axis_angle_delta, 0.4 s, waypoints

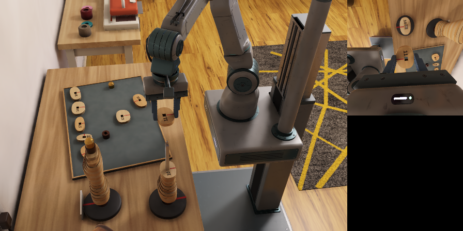R 372 303 317, 1 0 -100, 100 9 1, 48. Base. Camera 438 1070 1014, -9 -73 -67, -99 11 1

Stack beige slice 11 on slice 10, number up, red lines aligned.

position: 0.0 7.0 -0.6; rotation: 0.98 -0.07 0.19 0.2; gripper: 4.4
base: 0.0 0.0 0.0
